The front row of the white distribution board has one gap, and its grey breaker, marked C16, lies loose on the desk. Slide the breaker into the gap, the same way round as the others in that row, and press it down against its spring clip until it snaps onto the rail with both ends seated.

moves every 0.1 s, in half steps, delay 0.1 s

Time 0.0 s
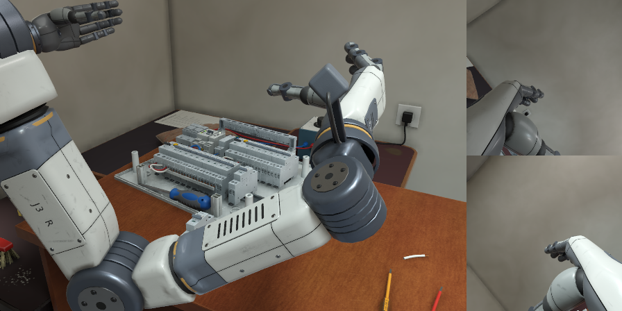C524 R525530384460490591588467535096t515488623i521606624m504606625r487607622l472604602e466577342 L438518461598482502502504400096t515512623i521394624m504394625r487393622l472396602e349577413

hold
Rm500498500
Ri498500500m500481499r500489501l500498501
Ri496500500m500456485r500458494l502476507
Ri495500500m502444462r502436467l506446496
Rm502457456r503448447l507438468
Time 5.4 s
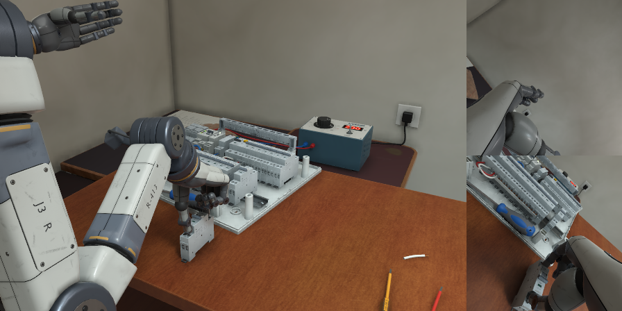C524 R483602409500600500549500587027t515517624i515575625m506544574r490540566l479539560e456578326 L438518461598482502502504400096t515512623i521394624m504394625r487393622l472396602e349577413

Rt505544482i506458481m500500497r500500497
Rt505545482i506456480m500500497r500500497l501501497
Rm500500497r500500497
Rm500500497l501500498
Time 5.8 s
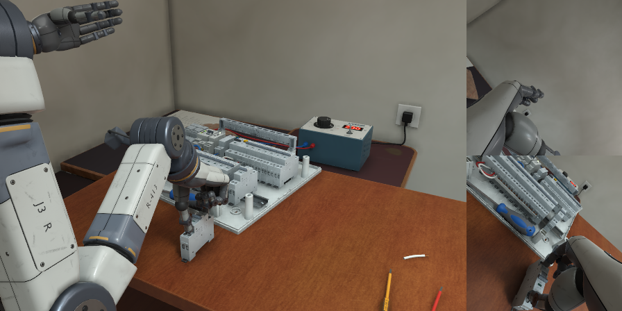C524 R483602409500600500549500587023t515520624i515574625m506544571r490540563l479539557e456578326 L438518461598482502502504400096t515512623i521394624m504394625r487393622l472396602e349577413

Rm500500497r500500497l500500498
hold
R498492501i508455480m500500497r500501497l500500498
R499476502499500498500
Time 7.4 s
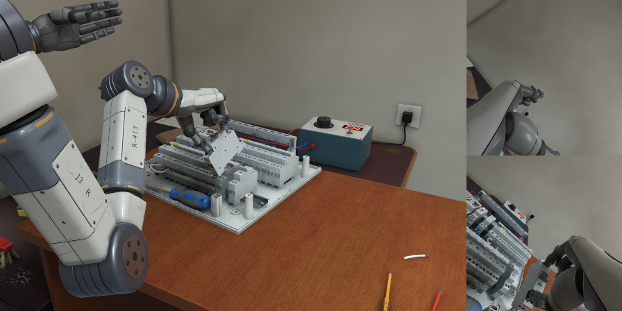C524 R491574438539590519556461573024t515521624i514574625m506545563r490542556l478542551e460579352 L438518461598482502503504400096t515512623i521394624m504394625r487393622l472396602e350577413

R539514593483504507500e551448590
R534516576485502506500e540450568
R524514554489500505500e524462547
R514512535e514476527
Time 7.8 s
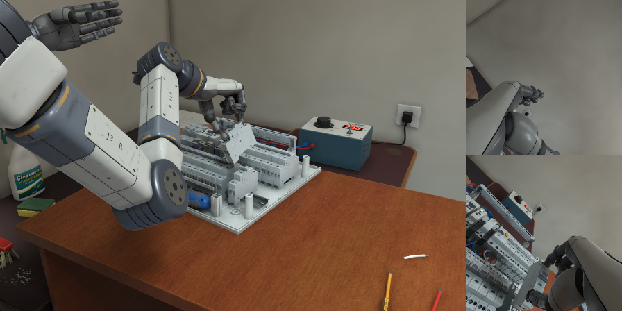C524 R499577456535593506559472576024t515521624i514574625m506545563r490542556l478542551e470568372 L438518461598482502503504400096t515512623i521394624m504394625r487393622l472396602e350577413

R508510521498500501500e508486514
R504504507
hold
Rt503543482i508455479r500501500
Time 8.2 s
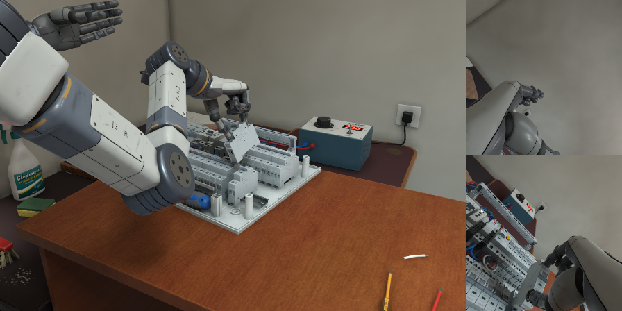C524 R500578460535594505560474576024t515521624i514574625m506545563r490542556l478542551e472564376 L438518461598482502503504400096t515512623i521394624m504394625r487393622l472396602e349577413

hold
R501502498501498502500
R501506498499496502500
R501508498
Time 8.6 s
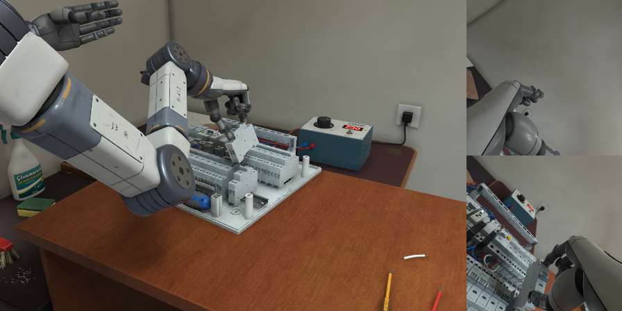C524 R500579460534594505559474577024t512521624i516574625m506545563r490543556l478542551e472565376 L438518461598482502502504400096t515512623i521394624m504394625r487393622l472396602e349577413

R501510498
R499510498
hold
R496502501t508543482
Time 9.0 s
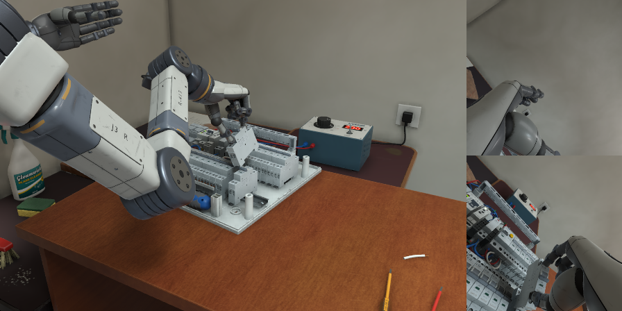C524 R501581459534594505559475577023t511521624i516574625m506545563r490543556l478542551e473565375 L438518461598482502502504400096t515512623i521394624m504394625r487393622l472396602e349577413

R495500504
R500500500506496507500
R510500493513494517500
R515504487517492522500
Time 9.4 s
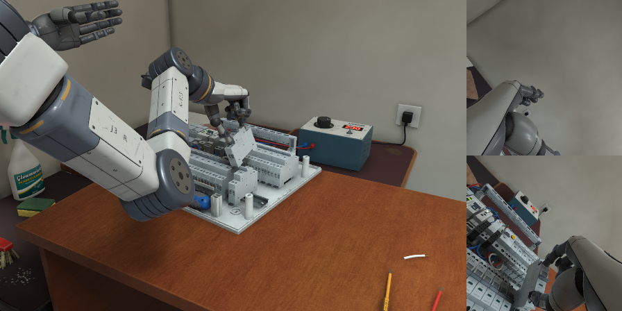C524 R500581460530595508558475577024t512521624i516574625m506545563r490543556l478542551e472566374 L438518461598482502502504400096t515512623i521394624m504394625r487393622l472396602e349577413

R513512486514494519500
R509518489510496512500
Rt508541483
Rt508539484i507451478
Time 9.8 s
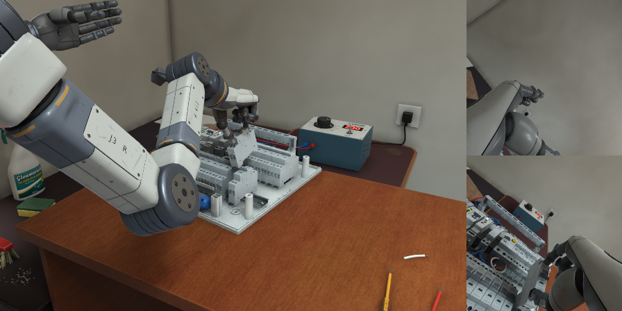C524 R502581458519596519558473577022t513524623i516577625m506545563r490543556l478542551e475567368 L438518461598482502502504400096t515512623i521394624m504394625r487393622l472396602e349577413

hold
hold
R501504498
R499494498t504538485
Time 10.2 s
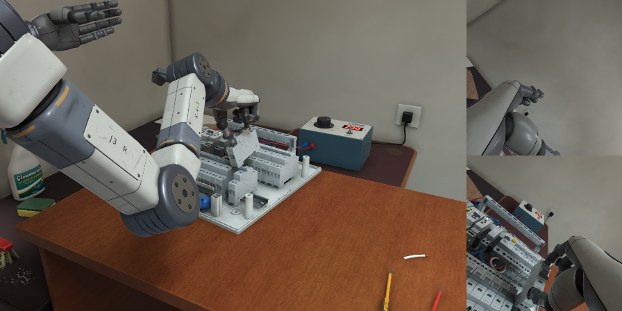C524 R502581458519596519558474577022t516524623i514577625m506545563r490543556l478542551e475568367 L438518461598482502502504400096t515512623i521394624m504394625r487393622l472396602e349577413

R495492504496506493500
R488490508495510483500
R486494508494510479500t503540483i508452479
R488496508493510481500
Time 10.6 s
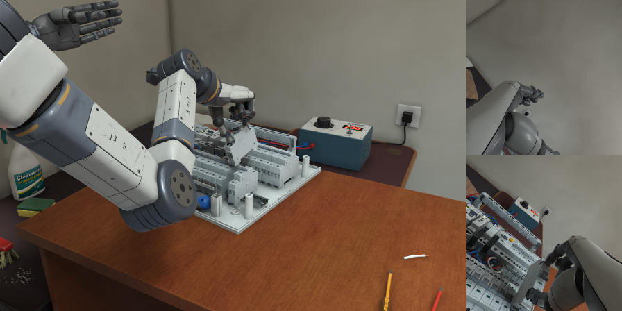C524 R501580459527595514559472575023t516523624i514576624m506545563r490543556l478542551e473567370 L438518461598482502502504400096t515512623i521394624m504394625r487393622l472396602e349577413

hold
R497496503499502496500
R500498500
hold
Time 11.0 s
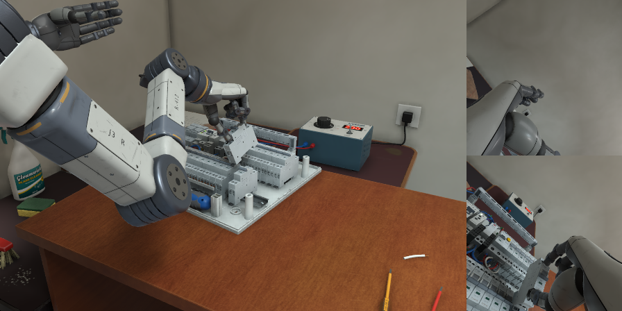C524 R500579459534594511560470574023t515523624i516576625m506545563r490543556l478542551e471567373 L438518461598482502502504400096t515512623i521394624m504394625r487393622l472396602e349577413

hold
R502500499493500496500
R502502501485502492500
R501504502488502493500
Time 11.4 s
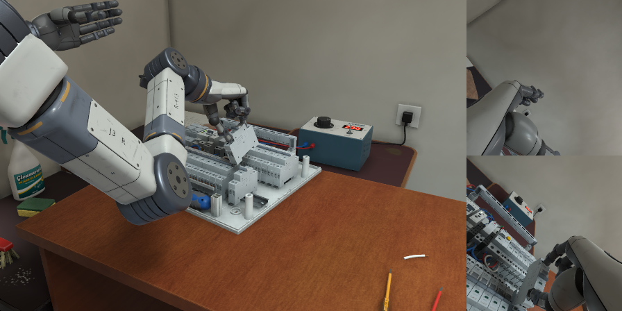C524 R500579459536593507560472575023t515523624i516576625m506545563r490543556l478542551e471567373 L438518461598482502502504400096t515512623i521394624m504394625r487393622l472396602e349577413

R499506502
R498506501
R498504501
R496502501
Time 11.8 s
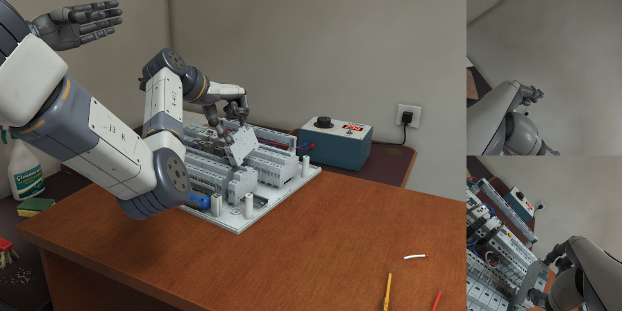C524 R500581459537593503560473576023t515523624i516576625m506545563r490543556l478542551e471566375 L438518461598482502502504400096t515512623i521394624m504394625r487393622l472396602e349577413

R497500503501500502500
hold
hold
R498500501
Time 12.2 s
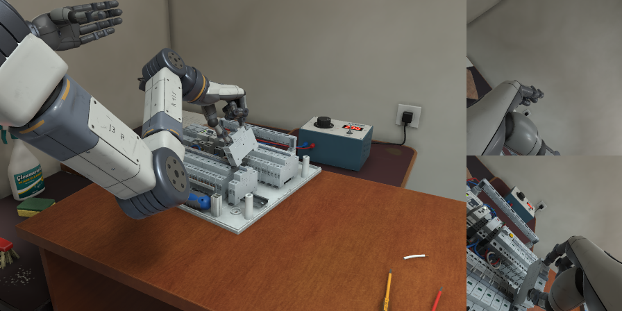C524 R500581460537593503560474576023t515523624i516576625m506545563r490543556l478542551e471566376 L438518461598482502502504400096t515512623i521394624m504394625r487393622l472396602e349577413

hold
hold
hold
R505500495507498509500
R512498490513494517500
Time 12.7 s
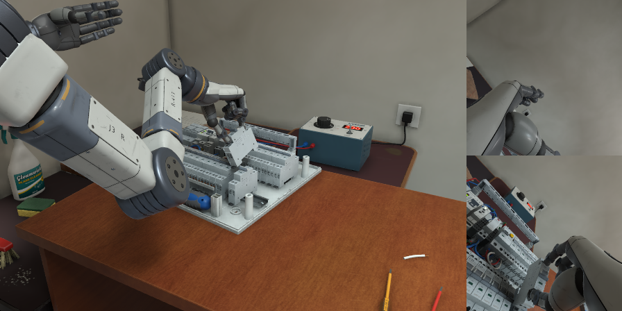C524 R499581460537593503560474576023t515523624i516576625m506545563r490543556l478542551e471566376 L438518461598482502502504400096t515512623i521394624m504394625r487393622l472396602e349577413

R516498489516494518500
R512502490516494518500
R509510489513496515500
R505516490507496510500
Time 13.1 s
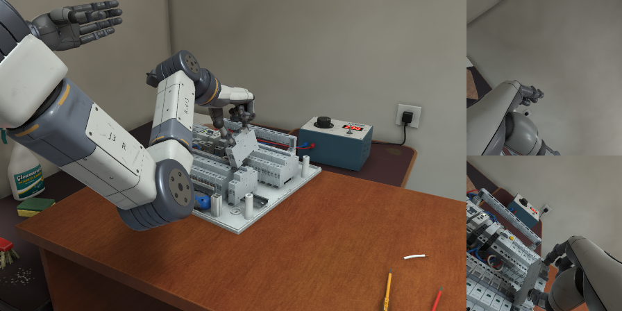C524 R501581458524596515560473575023t514523624i516576625m506545563r490543556l478542551e473568370 L438518461598482502502504400096t515512623i521394624m504394625r487393622l472396602e349577413

R503512495504498505500
hold
hold
R501512496501500504500
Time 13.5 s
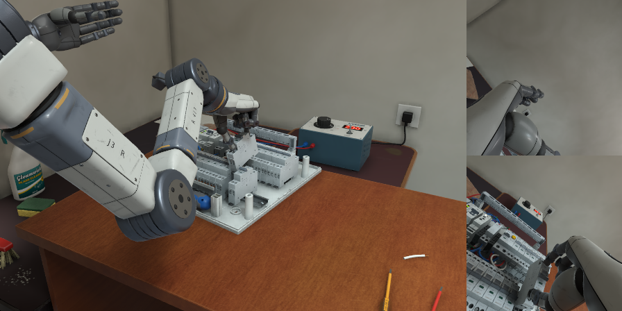C524 R502583457519596519560473575023t514523624i516576625m506545563r490543556l478542551e473569367 L438518461598482502502504400096t515512623i521394624m504394625r487393622l472396602e349577413

R502528493500498506500t506540483
R502534493498498507500
R501532496494500508500
R495530491490500509500
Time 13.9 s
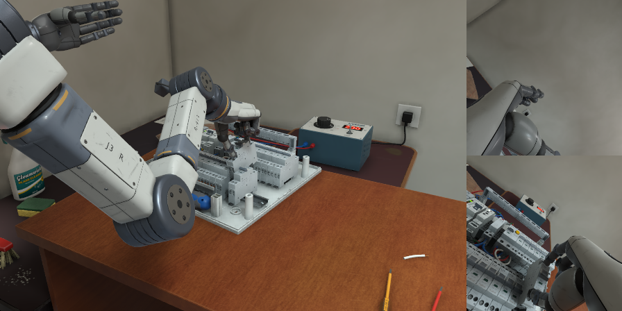C524 R502588456515597519561476576023t515523624i516576625m506545563r490543556l478542551e473570365 L438518461598482502502504400096t515512623i521394624m504394625r487393622l472396602e349577413

R490528486486500510500
R493526490483500513500
R497524497482500516500
R501522502485500513500
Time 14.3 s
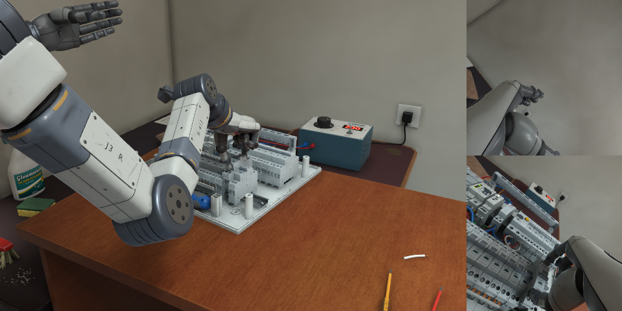C524 R501595454507599509562489577023t515523624i516576625m506545563r490543556l478542551e473569366 L438518461598482502502504400096t515512623i521394624m504394625r487393622l472396602e349577413

R501522502490500507500
R500522500
R499524498e504502493
R499528496
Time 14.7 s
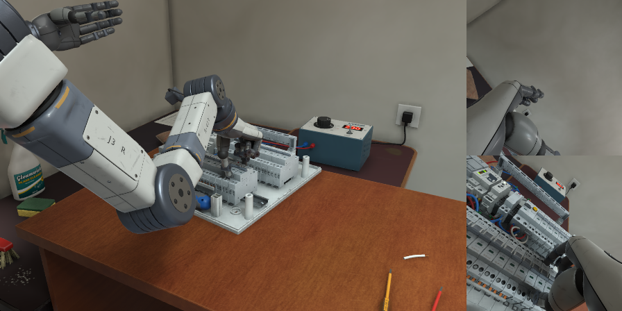C524 R500599454501600501563499578023t515523624i516576625m506545563r490543556l478542551e473568369 L438518461598482502503504400096t515512623i521394624m504394625r487393622l472396602e349577413

R498532494
R498532494t505541483i506453481
hold
hold
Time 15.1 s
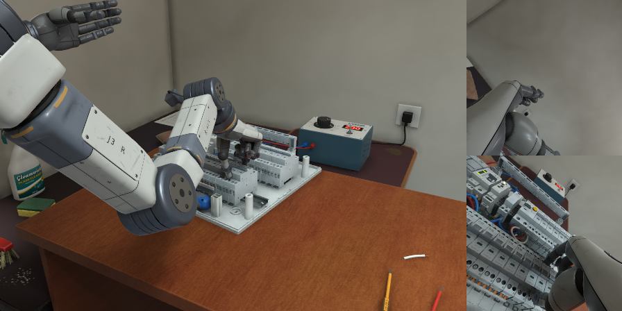C524 R500600454501600502563498578022t515523623i516577625m506545563r490543556l478542551e474568368 L438518461598482502502504400096t515512623i521394624m504394625r487393622l472396602e349577413

R499520496
R499508498
R500500500
R500492500
hold
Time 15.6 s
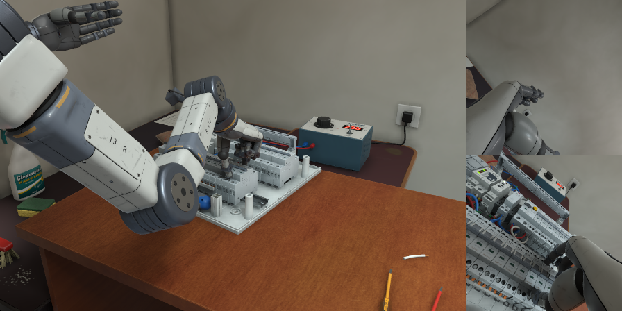C524 R501600454500600501563499578022t515523623i516577625m506545563r490543556l478542551e474568369 L438518461598482502502504400096t515512623i521394624m504394625r487393622l472396602e349577413

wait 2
Rt502522494i502474494
Rt499500500i500499500
Rt500498500i500502500
Rt500497500i500505500
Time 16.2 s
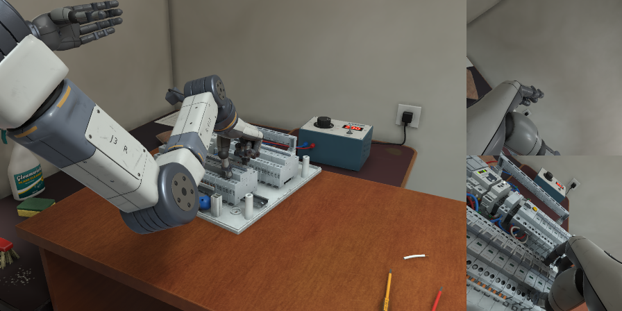C524 R501599454501600501563499578024t515522624i516577625m506545563r490543556l478542551e474568369 L438518461598482502502504400096t515512623i521394624m504394625r487393622l472396602e349577413

Rt500490500i500506500m500499503r500499502l500499501
Ri500506500m500499507r500500504l501497503
Rt500494500i499501500m500498507r500499504l500499504
Rt500499500i499496500m500499507r500498506l501499503
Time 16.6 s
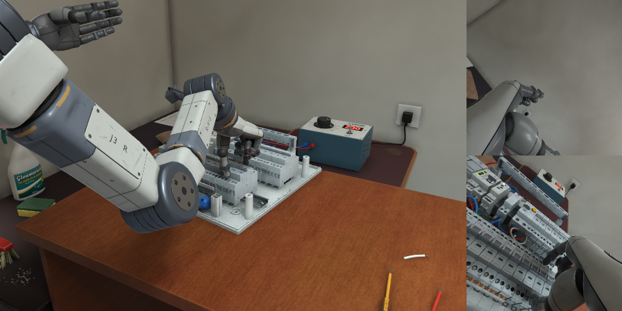C524 R501598454501600501563499578035t515514624i516584625m506544566r490542558l478541552e474567369 L438518461598482502502504400096t515512623i521394624m504394625r487393622l472396602e349577413

R498494501t501498500i500499500m500500505r500498505l501500506
R498482499t500498500r500500503
R496462495502500499500t500496500i500504500m500501502r500500502
R494442487507500496500r500500502
